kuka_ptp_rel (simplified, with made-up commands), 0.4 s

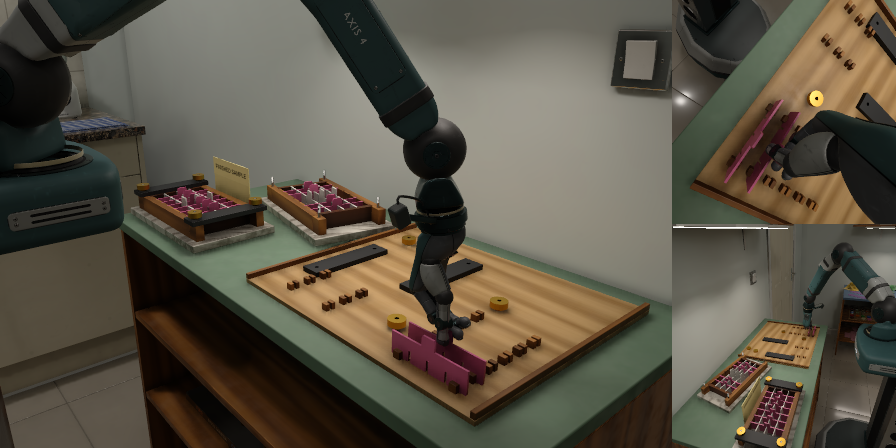R joints 43 49 97 26 -125, 437 -403 874, 0 -67 -74, 17 73 -66, 0, tips 36 57 117, 20 44 119, 5 40 110. Torso joints 703. Base. Camera -95 -826 1254, 58 74 -33, 78 -62 -1

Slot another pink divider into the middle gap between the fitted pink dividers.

PTP_REL {A1 0.06, A2 -3.66, A3 0.92, A4 2.74, A5 -0.06}
